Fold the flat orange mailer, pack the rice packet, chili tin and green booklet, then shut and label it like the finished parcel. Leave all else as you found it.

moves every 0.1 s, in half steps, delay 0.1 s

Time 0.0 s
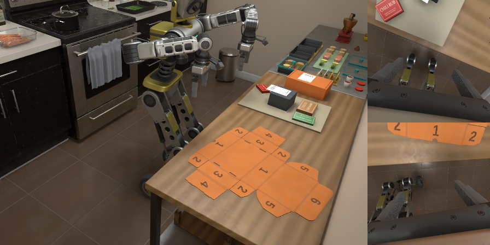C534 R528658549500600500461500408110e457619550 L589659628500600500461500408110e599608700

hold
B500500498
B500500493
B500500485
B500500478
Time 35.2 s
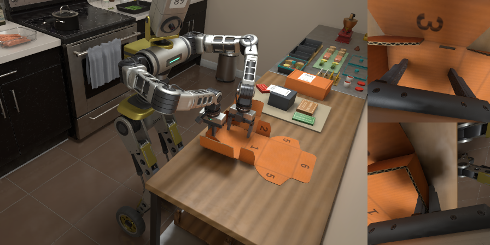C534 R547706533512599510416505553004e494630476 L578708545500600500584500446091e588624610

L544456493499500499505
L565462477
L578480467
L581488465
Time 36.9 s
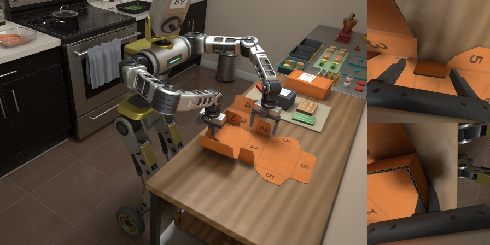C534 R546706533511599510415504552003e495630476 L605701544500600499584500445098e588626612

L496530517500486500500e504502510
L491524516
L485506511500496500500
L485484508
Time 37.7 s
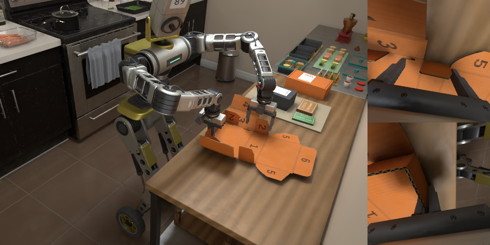C534 R546706533510599511414503552004e494630476 L601697549502600499588498452099e589622617

R491532502 L464474519503502503497
L459480523
L455484524503500506487
L453494526
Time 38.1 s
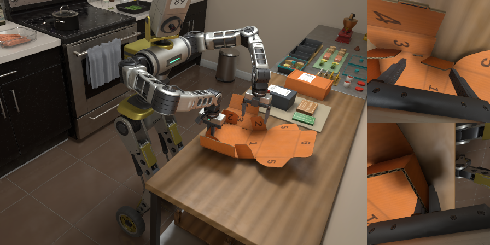C534 R545706534509599511414502552004e494630476 L595691552503600498587497451097e589617622

L453504526504500504483
L455518527
L460532525505500506493e502504509
L475536517e503506503
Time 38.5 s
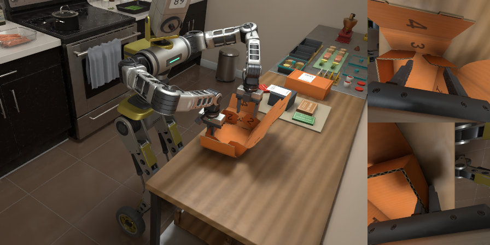C534 R545706534510599511414502552004e494630476 L585689557503600498587496451062e589615627

L491534508
L503532503
hold
hold
R495522494503492506520
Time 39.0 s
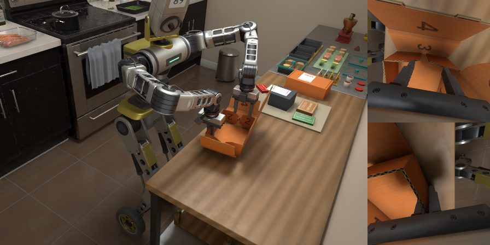C534 R545706534510599511415503552004e494630476 L582690558503600498587497452061e589614627

R493512490503480506522
R503486489501486501500 L504530502
R503460495500496503500
R503426497
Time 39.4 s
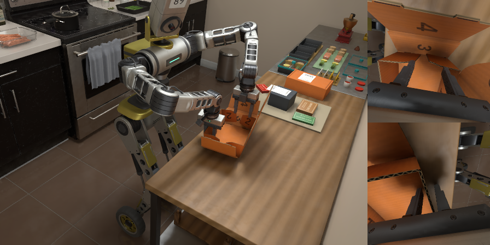C534 R544706532507599513410501543026e493630475 L582690558503600499587497452061e589614627

R499404493501500501509
R480402472499496499500
R460412450493486495506e426450478
R443436427484470488500
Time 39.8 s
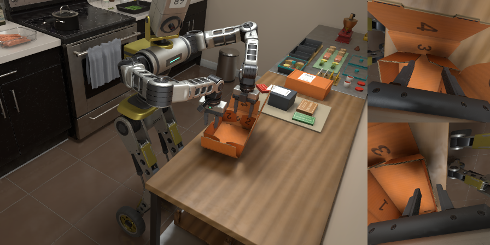C534 R542687530507599512409502542035e487621474 L582690558502600499587497452061e589614627

R433460413476454479506
R439474407476444473500
R453480408480442469505
R468484408485440468500
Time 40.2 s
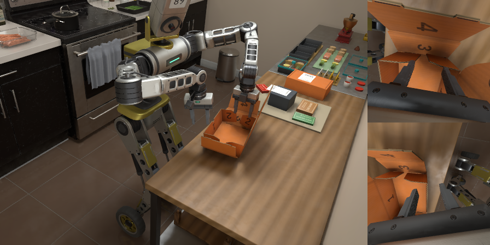C534 R529676513520598502403520512047e461619467 L582690558503600499588497452061e589614627

R478490407489440470504
R491498409490440468500
R502506412492440467500
R519522419492440467500
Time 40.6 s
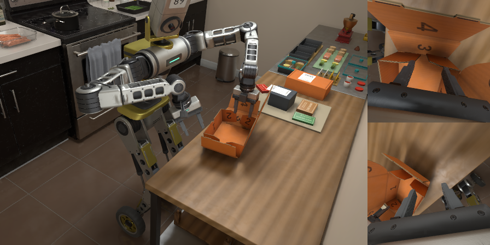C534 R523673494542590508415543468056e431630469 L582690558503600499588497452061e589614627

R534538424490440468500
R545550430492444470500
R552552438493450471500
R543542458494466481500
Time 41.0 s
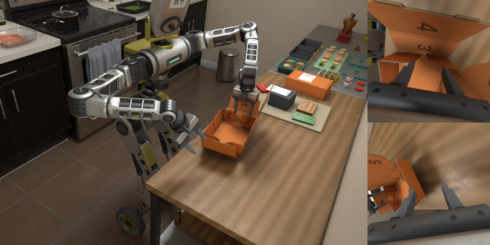C534 R527678479555580523444556439056e426634471 L582690558502600499588497452061e589614627

R529528482496484490500e529496490 Le504516496
R523518496499492496500
R523516496500494497500
R523520496500494497500e519522494 Le504518496
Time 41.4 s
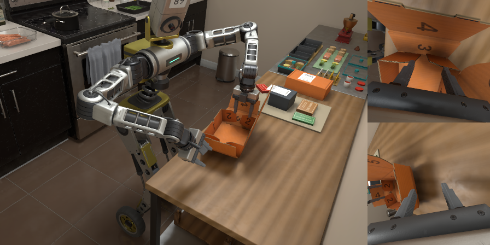C534 R535686472559573533466560427056e434634468 L582690558503600499588497452061e589614627

R522518494500494497500e513544496 Le504516496
R521520497500494497500e511556501
R522520494500496497500e515562502
R523518496500494497500e519574507
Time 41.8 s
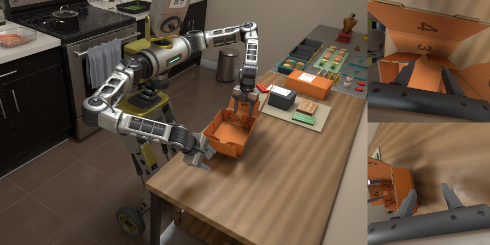C534 R539689471559572536471561426056e437642467 L582690558502600499588497452061e589614627

R521516497500494497500e518574511
R526506523497494497500e516552509
R535490554493494495500e517526504
R541480573492492494500e523510498
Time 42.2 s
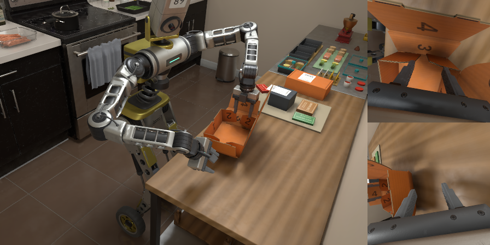C534 R543692473559571538476561424056e441655469 L582690558502600499588497452061e589614627

R543478575492490494500
R539480567493490495500
R533484561493490495500
R529490557493492498500
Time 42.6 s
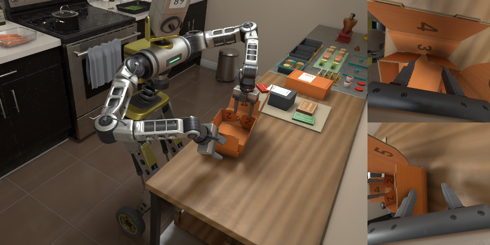C534 R551687488560570538484557419056e447657469 L582690558502600499588497452061e589614627

R531494556495492497500
R530502551497494497500
R527510548499496499494
R525520542499496499500
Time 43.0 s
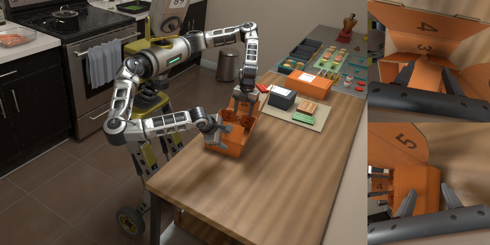C534 R557685501560570538490554416056e454660469 L582690558502600499587497452061e589614627

R522528537
R517528525491504505500
R511522512481512512500
R505518503474516516500
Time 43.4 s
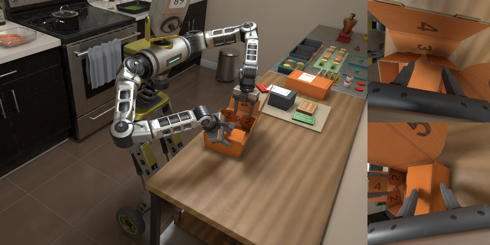C534 R561689508560572536490551415050e460663470 L582690558502600499587497452061e589614627

R506518500471518515496
R504518499471518515500
R504518499471518515488
R503526495472516514500
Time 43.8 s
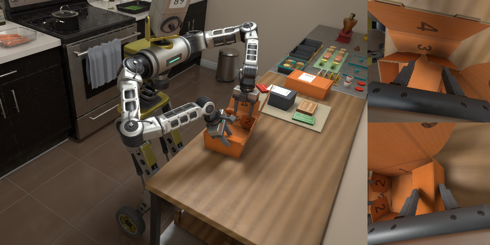C534 R561692509555583513475531408046e468661471 L582690558502600499587497452061e589614627

R502538496474516516490
R498548491472516517490
R496558487472516520490
R497566481481512517490
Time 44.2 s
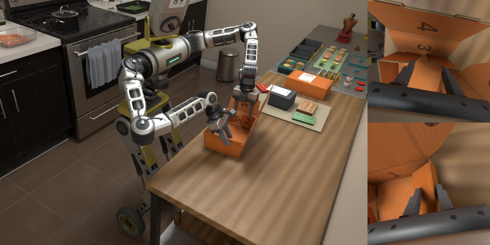C534 R561693509550586492463513408034e477660473 L582690558503600499587497452061e589614627

R496572474491506516490
R496574474
R507508493501500501500 L507506493501500501500
hold
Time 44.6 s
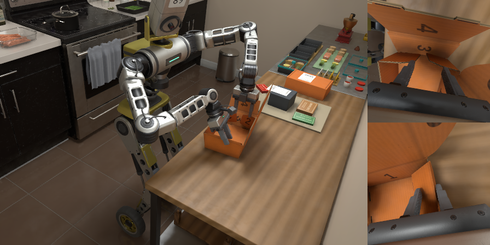C534 R561693508548586482458504409032e480660474 L583690559503600498587496452060e589614627

hold
hold
hold
L499498501501500501504
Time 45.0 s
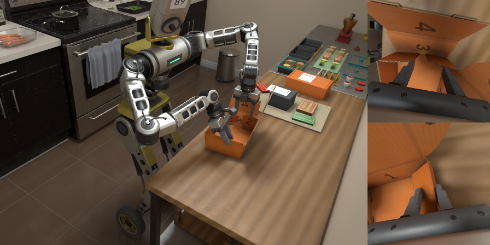C534 R562693508549586483458506409032e479660473 L584690557504600498587496452062e589614627

L497490503501498504540
L489488512503492506538
R499508499498498504490 L480494523504486507500
L483502518503488506500
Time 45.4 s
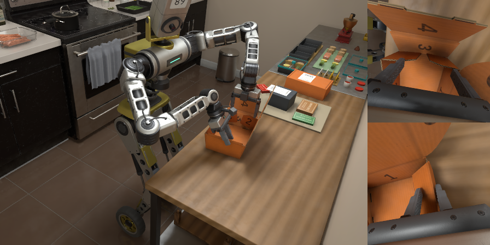C534 R562693508549586482458505409031e479660473 L582688559501600499589499454104e588613628

L494510505
L500518500
R499508501500498503510 L500522500500500500486
R501508501508490503507 L500520500
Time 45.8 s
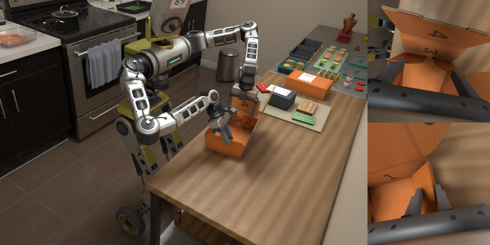C534 R562693507549586483458505409029e479660473 L580689561499600500591501459104e589614630

R504508502518480505513 L501526501501500501476
R507504499521482500500 L501528501
R507502502519486494500 L501526501501500501489
R507502502514490495500 L501528501
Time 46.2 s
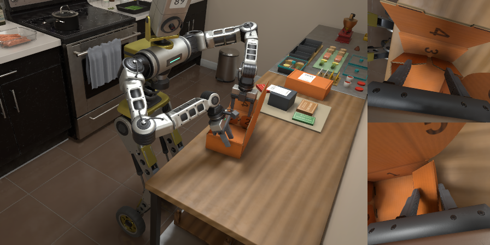C534 R562693508549587496467515407042e476660472 L580690561500600499591500459074e589614629

R506502500510494496500 L500528503
hold
R504504499501498499503
hold
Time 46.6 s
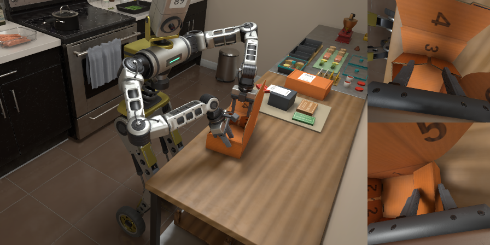C534 R563693508552586505472523407042e472660471 L580691561500600499591500459063e589615629

hold
R501504499500500500497
hold
hold
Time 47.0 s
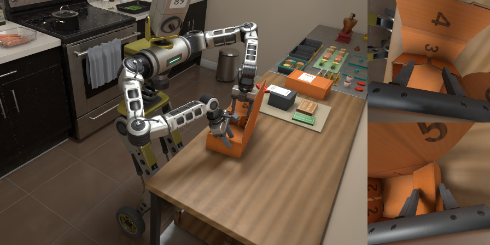C534 R563693508552585506473523407044e472661471 L580691561499600499591500459063e589615629

R503502500
hold
R503506500498500504490
R504522496488506508490
R507536496477510513490
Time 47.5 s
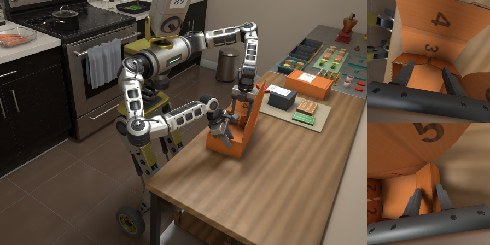C534 R563694508551586505472522407034e472661471 L580691561500600499591500459062e589615629

R505542493471514515490
R502536493474514513490
R501536489484510509500
R503536489494502505490
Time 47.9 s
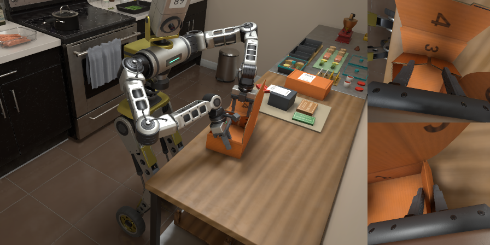C534 R563698506544588483461501408019e480661474 L580691561500600499591500459062e589615629

R503528489500500503482
R504524496
hold
hold
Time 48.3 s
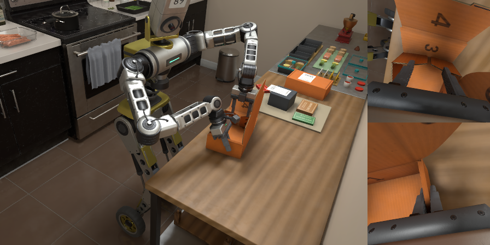C534 R563701504543588480460499408008e480661474 L580691561500600499591500459062e589615629

hold
R506530497
R506536497
R504538496
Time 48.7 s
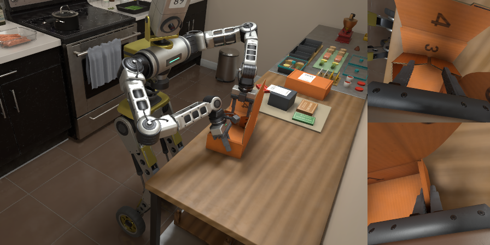C534 R563701504543588480460499408008e480661474 L580691561500600499591500459062e589615629

R504540496
R504548496
R504558496
R504566496500498506509
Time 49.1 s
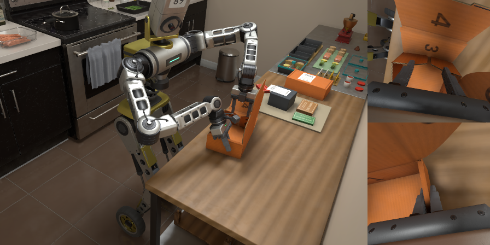C534 R563701504543588480460499408008e480662474 L580691561500600499591500459062e589615629

R503576497 L500528503504502502500
R506556497500498503507 L501528504
R506558497
R504556496499498501500
